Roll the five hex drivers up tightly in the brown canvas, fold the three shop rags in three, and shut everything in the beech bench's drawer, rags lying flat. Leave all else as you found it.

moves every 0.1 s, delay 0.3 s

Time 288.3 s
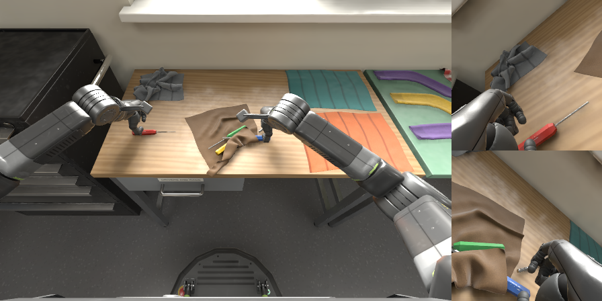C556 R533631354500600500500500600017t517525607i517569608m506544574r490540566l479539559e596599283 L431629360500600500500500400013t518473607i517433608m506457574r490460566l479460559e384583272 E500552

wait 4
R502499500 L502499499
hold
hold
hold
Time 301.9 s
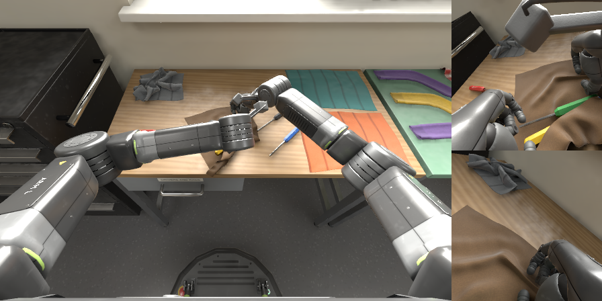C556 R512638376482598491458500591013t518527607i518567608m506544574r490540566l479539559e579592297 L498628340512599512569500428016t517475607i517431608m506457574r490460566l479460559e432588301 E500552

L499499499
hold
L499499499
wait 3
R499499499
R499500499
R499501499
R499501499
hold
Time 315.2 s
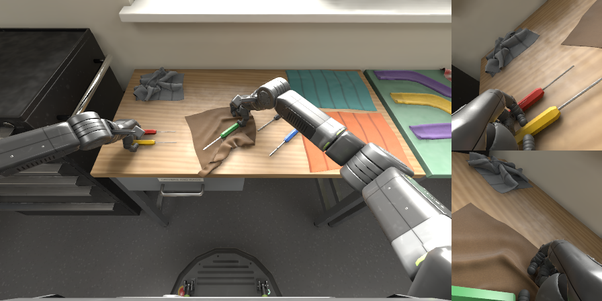C556 R512640377482598491458500591013t517527607i517567608m506544574r490540566l479539559e579592297 L426639348500600500499500400005t518467606i518439608m506455562r490457556l478458551e375567267 E500552

R500484499t500498500i500502500 Lt500503501i499497500
R499485497501498499500i500502500 Lt500505500i499495500
R497488493501496498500 Lt500503500m500500501r500500501l500500501
R495492487502493497500 L501498500t500501499i500498500m500501503r500501502
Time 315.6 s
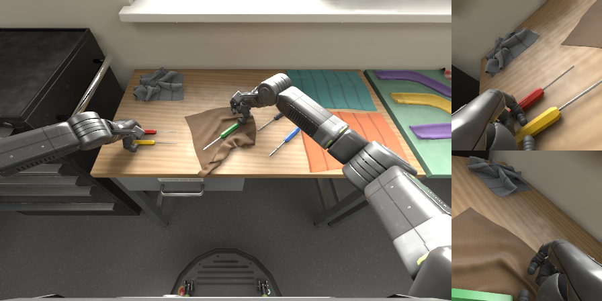C556 R512635376482598491458500591013t517527607i517567608m506544574r490540566l479539559e580591297 L426639348500600500499500400008t518469607i518437608m506455562r490457556l478458551e375567267 E500552

R492495482503490495500 L501496499m500501505l500501501
R491498480503489494500 L501492499m500501506r500501502l501503503
R490498479504489494500 L501489499m500500506l501502503
R490498479504489495500 L501486500i500501500m500500505r500501506
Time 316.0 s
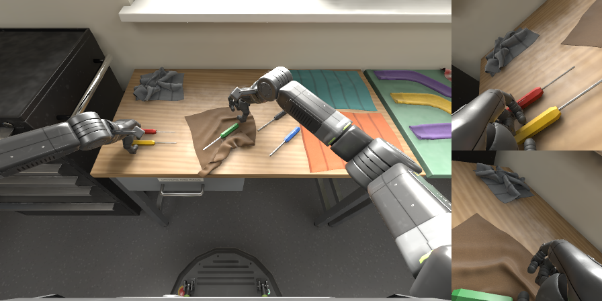C556 R510631374485599492453500588017t517525607i517569608m506544574r490540566l479539559e582590298 L426639348500600500499500400013t518472607i517433608m506455564r490457557l478458552e375567267 E500552

R491499479504489495500 L500484500m500500504l500500502
R493501482504490496500 L500483499r500501505
R494502486503492497500 L502483499l500500502
R496505491501495498500 L506483499m500500501r500500502
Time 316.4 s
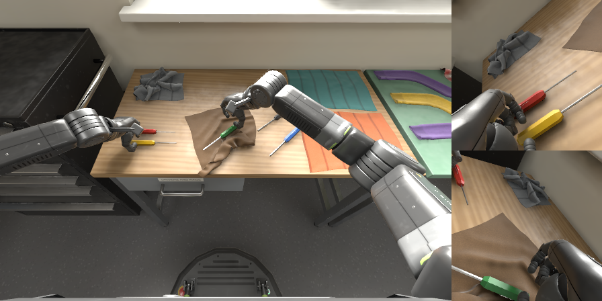C556 R506630364495600497438500578017t517525607i517569608m506544574r490540566l479539559e583590297 L426634348500600500499500400012t518472606i517433608m506456572r490459562l479461555e375565267 E500552

R498508495501498499500 L510482499t499501500l500500502
R500511498 L516480498
R501511499 L521478498l500500502
R501510499 L523479498
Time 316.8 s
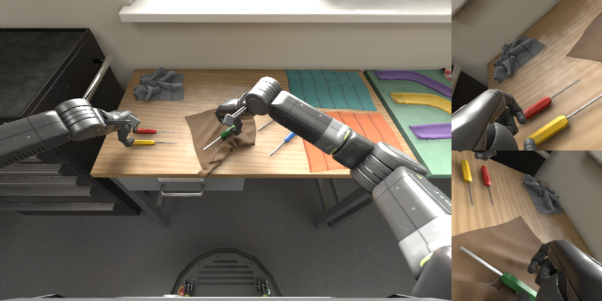C556 R504632360500600500430500572017t517525607i517569608m506544574r490540566l479539559e584591296 L427629348500600500499500400012t518472606i517434608m506456574r490460565l478461557e374564267 E500552

R501509500 L522480498
R501507500 L517484499l501500500
R501504499 L511490499
L506495499
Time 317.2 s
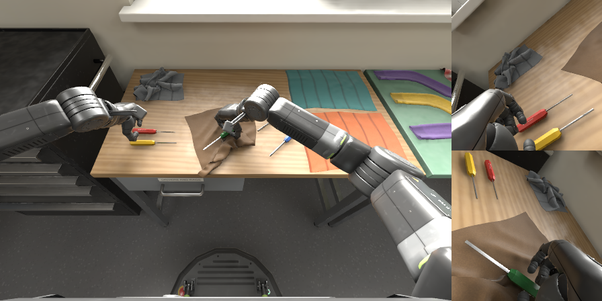C556 R503637359500600500430500572017t517525607i517569608m506544574r490540566l479539559e583593295 L436619348500600500499500400013t517473606i517434608m506456574r490460566l478461559e376562271 E500552

R500500499
hold
hold
hold
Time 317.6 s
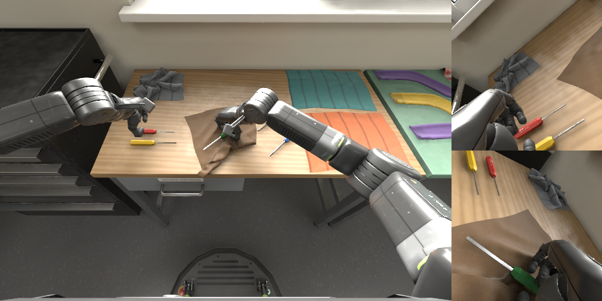C556 R503639360500600501430500572017t517525607i517569608m506544574r490540566l479539559e583594294 L440616348500600500499500400013t517473606i517434608m506456574r490460566l479461559e377562273 E500552

hold
hold
L502499499
hold
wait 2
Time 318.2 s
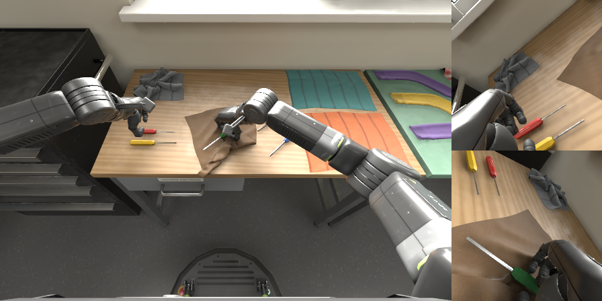C556 R503639360500600501430500572017t517525607i517569608m506544574r490540566l479539559e583594294 L440616348500600500499500400013t517473606i517434608m506456574r490460566l479461559e378562273 E500552

hold
R501500499
hold
R501501499
R501501499
R501501499
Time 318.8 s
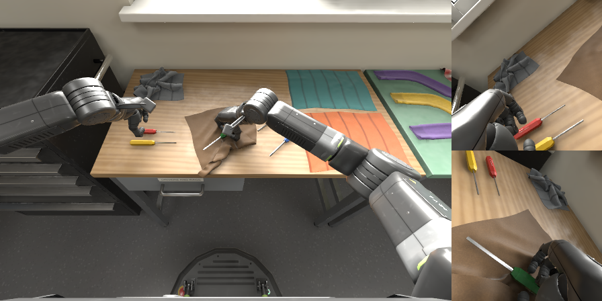C556 R503639360500600501430500572017t517525607i517569608m506544574r490540566l479539559e583594294 L440616348500600500499500400013t517473606i517434608m506456574r490460566l479461559e378562273 E500552

hold
hold
Rt500503500i500497500
Rt500505500i500495500
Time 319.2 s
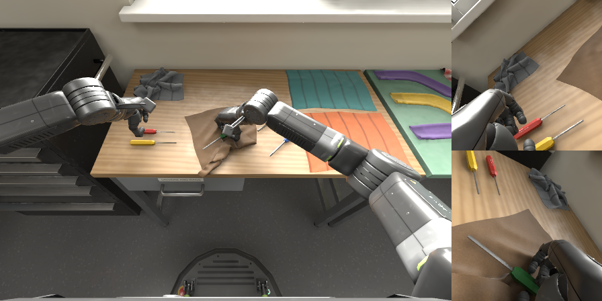C556 R503640360500600501430500572017t517525606i517569608m506544574r490540566l479539559e583594294 L440616348500600500499500400013t517473606i517434608m506456574r490460566l479461559e378562273 E500552

hold
Ri500495500
Rt500502500i500495500
Rt500502500i500495500
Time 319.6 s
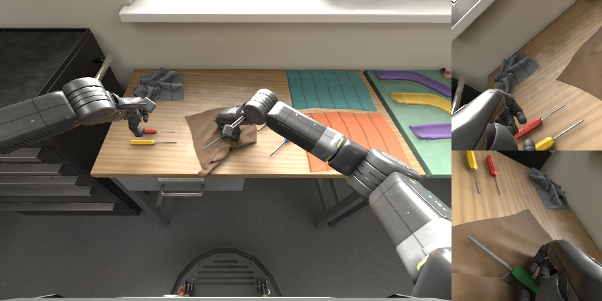C556 R503640360500600501430500572011t517529606i518565608m506544574r490540566l479539559e583594294 L440616348500600500499500400013t517473606i517434608m506456574r490460566l479461559e378562273 E500552

Rt500499500i500499500
R501501499t501503499i501496498m500500499r500500499l500500499
Rt501507497i501493496m500500497r500500497l501500497
R501500499t501508497i502492496m500500497
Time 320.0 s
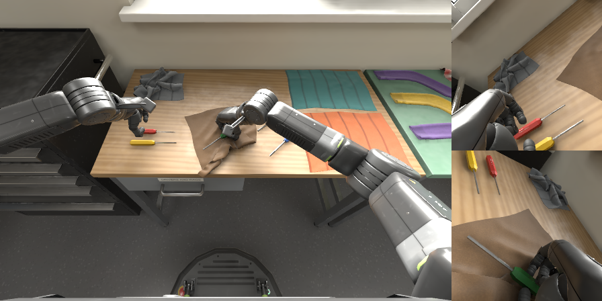C556 R503640360500600501430500572008t517530607i518561608m506544574r490540566l479539559e583594294 L440616348500600500499500400013t517473606i517434608m506456574r490460566l479461559e378562273 E500552

Ri502492497m500500497r500500497l501501497
Ri501492497m500500497r500500497
Rt501507498m500500497r500500497l500500498
Rt500507497m500500497r500500497l500500498
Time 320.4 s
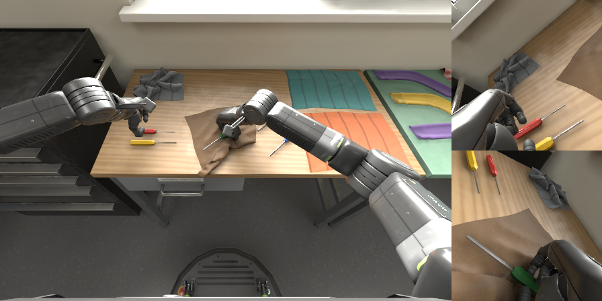C556 R503640360500600500430500572006t518531606i519560607m506544571r490540563l479539557e583594294 L440616348500600500499500400013t517473606i517434608m506456574r490460566l479461559e378562273 E500552

hold
R501499499i502491496m500500497r500501497l500501498
R501498499
R501497499
R500494499m500501498r499501499l500501499
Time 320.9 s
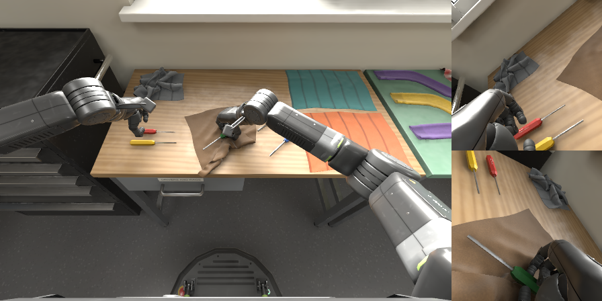C556 R503640360500600500430500572005t518532606i518560608m507544566r490540559l479540554e583594294 L440616348500600500499500400013t517473606i517434608m506456574r490460566l479461559e378562273 E500552

R500491500
R501489500
R501489499r500501499l500500499
R501490499
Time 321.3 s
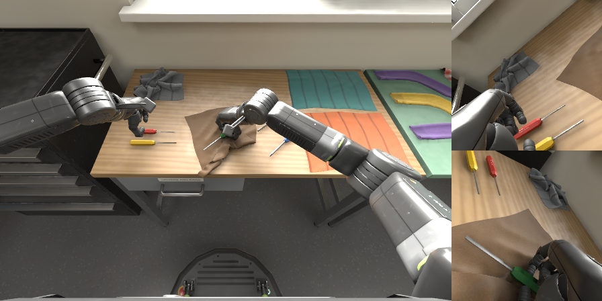C556 R503639359500600501430500572006t518532606i519560608m507545563r490541557l478541552e583594295 L440616348500600500499500400013t517473606i517434608m506456574r490460566l479461559e378562273 E500552

R501490499
R501492500
R501494500
R500497499
